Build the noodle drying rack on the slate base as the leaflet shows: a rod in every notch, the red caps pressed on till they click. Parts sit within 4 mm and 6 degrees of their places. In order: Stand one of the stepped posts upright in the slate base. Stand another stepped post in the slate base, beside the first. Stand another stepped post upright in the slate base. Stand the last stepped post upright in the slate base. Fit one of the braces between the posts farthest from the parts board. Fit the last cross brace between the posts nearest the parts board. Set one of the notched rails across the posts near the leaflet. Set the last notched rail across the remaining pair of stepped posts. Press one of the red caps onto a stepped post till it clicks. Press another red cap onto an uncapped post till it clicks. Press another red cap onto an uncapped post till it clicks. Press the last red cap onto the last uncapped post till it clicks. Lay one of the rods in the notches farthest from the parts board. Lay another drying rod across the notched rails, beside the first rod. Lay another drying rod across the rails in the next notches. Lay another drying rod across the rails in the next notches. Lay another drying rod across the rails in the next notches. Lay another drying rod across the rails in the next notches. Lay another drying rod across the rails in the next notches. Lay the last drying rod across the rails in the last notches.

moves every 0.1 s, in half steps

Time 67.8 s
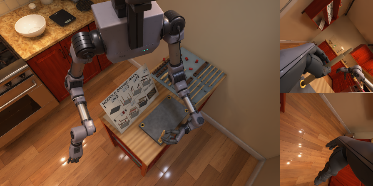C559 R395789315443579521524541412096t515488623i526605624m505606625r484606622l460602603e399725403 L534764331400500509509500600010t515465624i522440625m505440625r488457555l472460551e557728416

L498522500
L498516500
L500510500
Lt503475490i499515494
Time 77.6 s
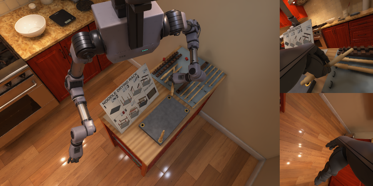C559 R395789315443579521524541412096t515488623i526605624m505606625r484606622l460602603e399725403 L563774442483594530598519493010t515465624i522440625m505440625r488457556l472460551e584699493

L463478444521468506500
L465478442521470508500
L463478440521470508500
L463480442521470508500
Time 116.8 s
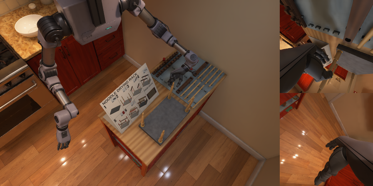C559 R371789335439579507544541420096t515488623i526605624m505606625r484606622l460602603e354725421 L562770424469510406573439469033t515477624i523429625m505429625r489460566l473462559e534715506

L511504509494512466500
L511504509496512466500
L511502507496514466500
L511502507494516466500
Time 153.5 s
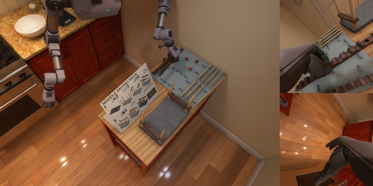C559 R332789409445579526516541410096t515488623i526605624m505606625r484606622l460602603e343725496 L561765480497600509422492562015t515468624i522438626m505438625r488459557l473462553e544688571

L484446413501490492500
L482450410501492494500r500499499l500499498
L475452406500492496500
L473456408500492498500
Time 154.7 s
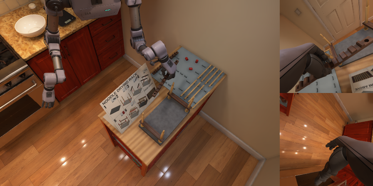C559 R332789409444579526516541410096t515488623i526605624m505606625r484606622l460602603e343725496 L542737420493599510417488555015t515468624i522438626m505438625r488457556l472460550e495729493

L463470406499508506500
L465474407499508506500
L465476405499510506500
L467480405499514506500
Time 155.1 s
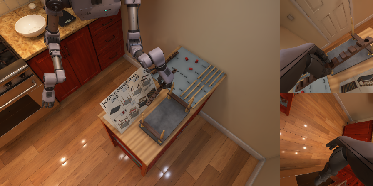C559 R332789409444579526516541410096t515488623i526605624m505606625r484606622l460602603e343725496 L533732399489599511422484561015t515468624i522438626m505438625r488457556l472460550e489720474

L473488419501514506500
L478494432500512504500
L487502455498508502500
L493508477
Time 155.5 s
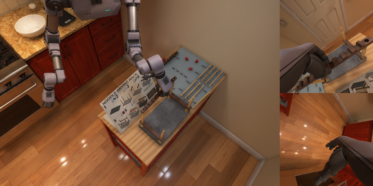C559 R332789409445579526516541410096t515488623i526605624m505606625r484606622l460602603e343725496 L529731386487598513428482567015t515468624i522438626m505438625r488457556l472460550e488713464

L497518490
L500522496
L500514502
hold
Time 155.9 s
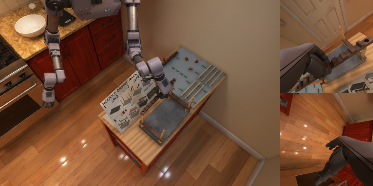C559 R332789409445579526516541410096t515488623i526605624m505606625r484606622l460602603e343725496 L529734385487598512428482567015t515468624i522438626m505438625r488457556l472460550e488713465

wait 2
L500500500
hold
L500500498498502498500
L500502498498502496500
L500504500498502496500
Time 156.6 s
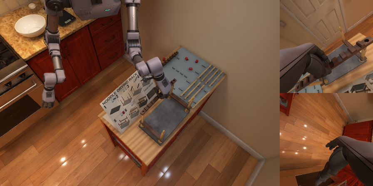C559 R332789409445579526516541410096t515488623i526605624m505606625r484606622l460602603e343725496 L529735385488599511428484568015t515468624i522438626m505438625r488457556l472460550e487714465

L500504500496502496500
L502504500
L500506500
L500508500
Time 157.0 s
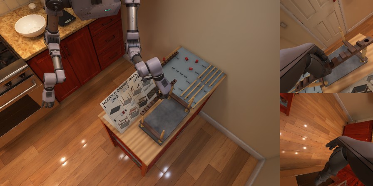C559 R332789409445579526516541410096t515488623i526605624m505606625r484606622l460602603e343725496 L529736385490599509429486569015t515468624i522438626m505438625r488457556l472460550e487715466

L500510500
hold
hold
hold
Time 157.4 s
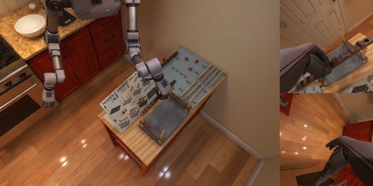C559 R332789409445579526516541410096t515488623i526605624m505606625r484606622l460602603e343725496 L529737385490599509429486569015t515468624i522438626m505438625r488457556l472460550e487715467

L500500500
L500504500
L500524500
L500544500
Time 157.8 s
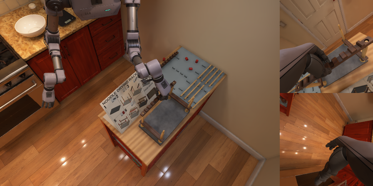C559 R332789409445579526516541410096t515488623i526605624m505606625r484606622l460602603e343725496 L529741385490599509428486569015t515468624i522438626m505438625r488457556l472460550e487716468

L500538502
L500524500
hold
L500502500
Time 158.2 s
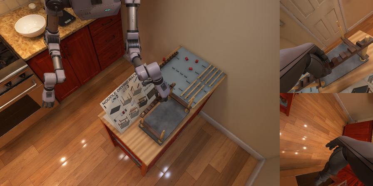C559 R332789409445579526516541410096t515488623i526605624m505606625r484606622l460602603e343725496 L529745385490599509428486569015t515468624i522438626m505438625r488457556l472460550e487717469

hold
hold
L500502500t503479493i499513496m500510496
Lt501493498i500504499m500504499
Lt500501500i500499500m500499500
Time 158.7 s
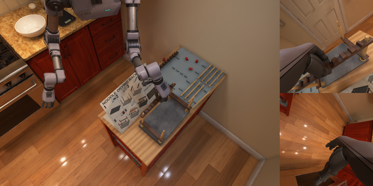C559 R332789409445579526516541410096t515488623i526605624m505606625r484606622l460602603e343725496 L529745385490599509428487569016t515469625i522438626m505438626r488457556l472460550e487717469

hold
Li500499500m500499500
Lt500500499i500499500m500499500
Lt500502500i500497500m500497500
Lt500504500i500495500m500495500
Lt500504500i500496500
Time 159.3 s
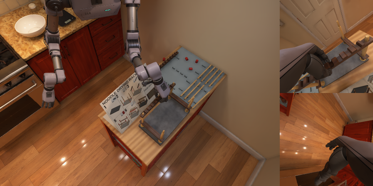C559 R332789409445579526516541410096t515488623i526605624m505606625r484606622l460602603e343725496 L529745385490599509428486569023t515472624i522434626m505434626r488457556l472460550e487717469

Lt500502500m500499500r500502504l500501503
L500496500i500501500r500501505l500501504
L500480500t500499500i500501499r500501505l500501506
L500464502r500501505l500501505
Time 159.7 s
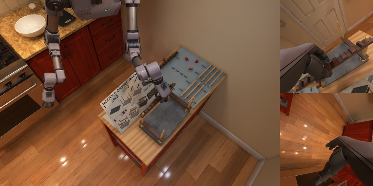C559 R332789409445579526516541410096t515488623i526605624m505606625r484606622l460602603e343725496 L529744385490599509428487569026t515474624i522433626m505433626r488458560l473461554e487717469

L501456512i500501499r500501505l500501504
L503456530r500501504l500501503
L509474559
L514494587500500498500r500501501
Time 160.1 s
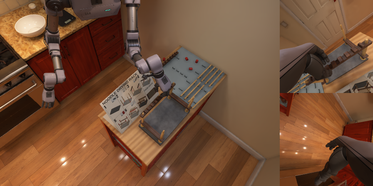C559 R332789409445579526516541410096t515488623i526605624m505606625r484606622l460602603e343725496 L530735392490599509428487569025t515473624i522434625m505433626r489459565l473462559e486718471

L514510603
L514520603500500500500
L518526603498502500500
L518530605
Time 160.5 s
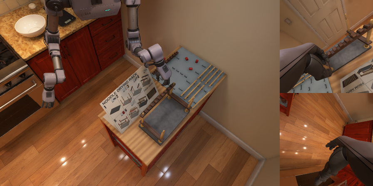C559 R332789409445579526516541410096t515488623i526605624m505606625r484606622l460602603e343725496 L534739414491599507429489569025t515473624i522434625m505433626r489460566l473462559e488728490

L518532605500500498500
L519534598500500498500
L519538596
L521540598498500498500
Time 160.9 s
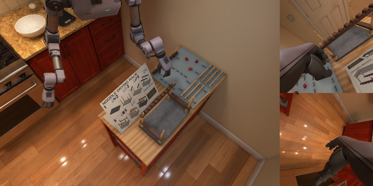C559 R332789409445579526516541410096t515488623i526605624m505606625r484606622l460602603e343725496 L538746437493600506429490569025t515473624i522434625m505433626r489460566l473462559e495733517

L522542600
L521544598498500498500
L523544596498500496500
L525546594498500496500
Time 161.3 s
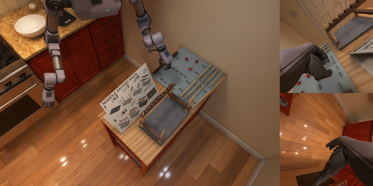C559 R332789409445579526516541410096t515488623i526605624m505606625r484606622l460602603e343725496 L543756458495600505428493570025t515473624i522434625m505433626r489460566l473462559e509725551

L525548594496500496500
L525550594496500496500
L524550590496500496500
L524554590
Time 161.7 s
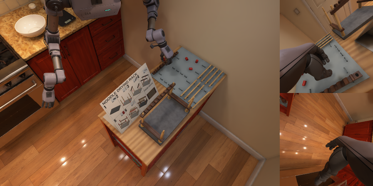C559 R332789409445579526516541410096t515488623i526605624m505606625r484606622l460602603e343725496 L549767479498600502428497570025t515473624i522434625m505433626r489460566l473462559e524701576

L526556588498500498500
L525554582498500496500
L520546568
L513538547
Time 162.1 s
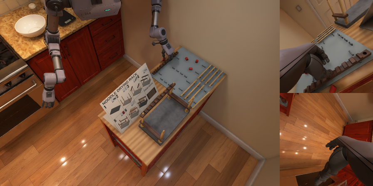C559 R332789409445579526516541410096t515488623i526605624m505606625r484606622l460602603e343725496 L554777495500600501429499570025t515473624i522434625m505433626r489460566l473462559e530687583

L509534525
L503528508
L500516500
hold
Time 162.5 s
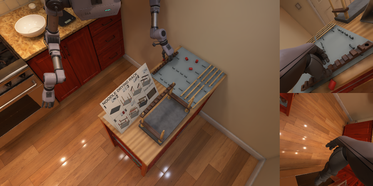C559 R332789409445579526516541410096t515488623i526605624m505606625r484606622l460602603e343725496 L555784500500600500429500570025t515473624i522434625m505433626r489460566l473462559e526691584

hold
hold
L500516500498498500500
L500530500
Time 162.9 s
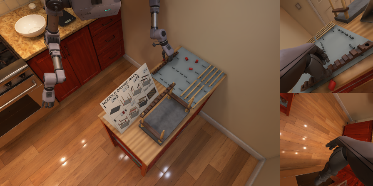C559 R332789409445579526516541410096t515488623i526605624m505606625r484606622l460602603e343725496 L555785500500600500428500570025t515473624i522434625m505433626r489460566l473462559e524692583

L498536500
L500530500
L502518500
hold
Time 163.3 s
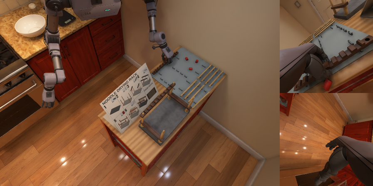C559 R332789409445579526516541410096t515488623i526605624m505606625r484606622l460602603e343725496 L555792500500600500428500569025t515473624i522434625m505433626r489460566l473462559e519698582

hold
hold
Lt500498500m500503499
Lt500495500i500504500m500506499
Lm500506500
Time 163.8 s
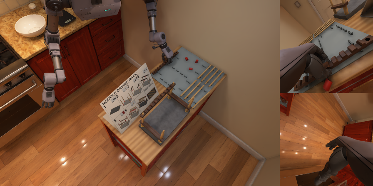C559 R332789409445579526516541410096t515488623i526605624m505606625r484606622l460602603e343725496 L555792500500600500428500569020t515471624i522435625m505437625r489460566l473462559e519698582

Lt500496500i500504500
Lt500501500i500504500m500499500
Li500504500
Lt501493498i500502499m500504498
Lt502482495i499507498m500510497r500499498l500500498
Lt503473490i499512495m500514494r500500497
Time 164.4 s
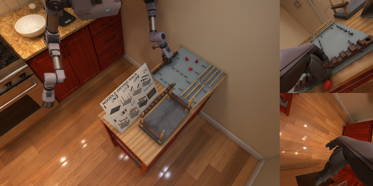C559 R332789409445579526516541410096t515488623i526605624m505606625r484606622l460602603e343725496 L555792500500600500428500569016t515469624i522438625m505438625r489460566l473462559e519698582

Lt503472489i499514495m500514494l500500497
L500498500m500515494r500500497
L500482500r500500497l500500498
L500466498l500500498
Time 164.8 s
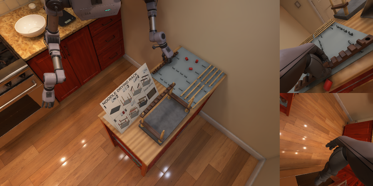C559 R332789409445579526516541410096t515488623i526605624m505606625r484606622l460602603e343725496 L555790500500600500428500569014t514468624i522439625m505439626r489460562l473462556e520697582

L501464494r500500497l500500498
L504464483
L508456461m500514493r500499497l500499498
L513444438
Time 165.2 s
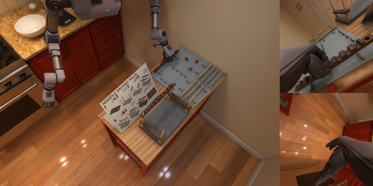C559 R332789409445579526516541410096t515488623i526605624m505606625r484606622l460602603e343725496 L556781495500600500428500569014t515468624i522439625m505439626r489460559l473462554e528691582

L514438426
L513434420r500499498l500499498
L513432418
L514434416
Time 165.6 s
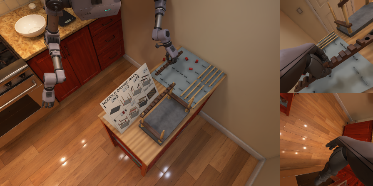C559 R332789409445579526516541410096t515488623i526605624m505606625r484606622l460602603e343725496 L559767478500600500428500569014t515468624i522439625m505439625r488458556l472461551e539692573

L513436418
L509436416
L509436418
L509436416
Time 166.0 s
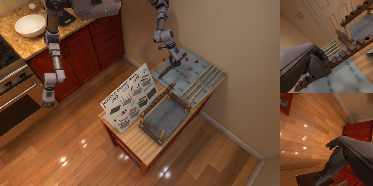C559 R332789409445579526516541410096t515488623i526605624m505606625r484606622l460602603e343725496 L561753460500600500428500569014t515468624i522439625m505439625r488458556l472461551e541702560

L508436414
L506438413500498498500
L504440411
L502442411
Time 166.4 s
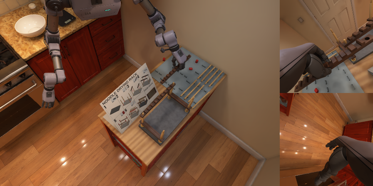C559 R332789409444579526516541410096t515488623i526605624m505606625r484606622l460602603e343725496 L563739440500600500427500569014t515468624i522439625m505439625r488458556l472461551e532719534

L504442411
L502446409498498498500
L499450407
L497452406
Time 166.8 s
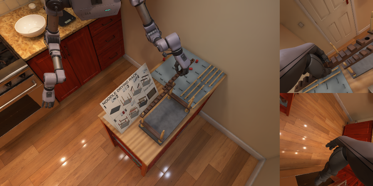C559 R332789409444579526516541410096t515488623i526605624m505606625r484606622l460602603e343725496 L563727420500600499427501568014t515468624i522439625m505439625r488458556l472461551e522724502

L497456406i499513495m500515492r500499500l500499500
L497462404
L495470400
L492476398
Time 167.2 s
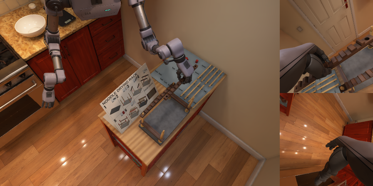C559 R332789409444579526516541410096t515488623i526605624m505606625r484606622l460602603e343725496 L562719398500600499427501568014t515468624i522439625m505439625r488457556l472460551e514716476

L492486394
L492498396500498500500
L492514396
L493528400
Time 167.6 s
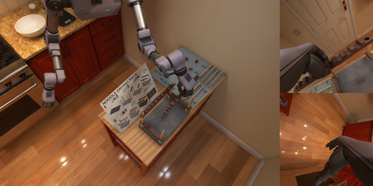C559 R332789409444579526516541410096t515488623i526605624m505606625r484606622l460602603e343725496 L560718375500600500427499568014t515468624i522439625m505439625r488457556l472460551e509703458

L492548410
L493562424498500500500
L497564452
L500556480498500498500
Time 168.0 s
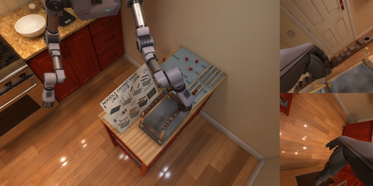C559 R332789409445579526516541410096t515488623i526605624m505606625r484606622l460602603e343725496 L558729359499600501427499568014t515468624i522439625m505439625r488457556l472460551e507692449

L502546496
L502534500
L504518502
L502506502
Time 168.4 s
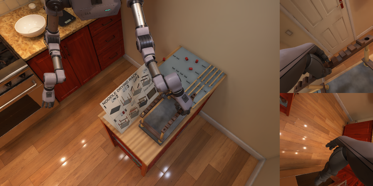C559 R332789409445579526516541410096t515488623i526605624m505606625r484606622l460602603e343725496 L558736358500600500427500568014t515468624i522439625m505439625r488457556l472460551e507692449

hold
hold
L502504500500502500500
L504506498
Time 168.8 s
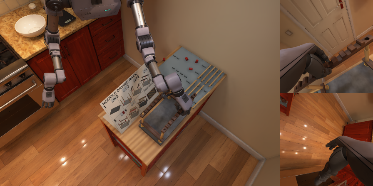C559 R332789409445579526516541410096t515488623i526605624m505606625r484606622l460602603e343725496 L558737358500600500427500569014t515468624i522439625m505439625r488457556l472460551e507693449

L504506498500502500500
L502504498
L500508500
L500510500
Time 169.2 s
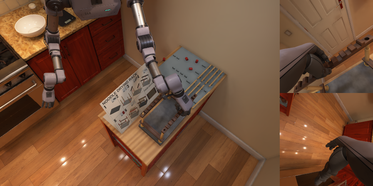C559 R332789409445579526516541410096t515488623i526605624m505606625r484606622l460602603e343725496 L558738358500600500428500569014t515468624i522439625m505439625r488457556l472460551e507692449

L500508500
L500502500
Li499512496
hold
L500502500
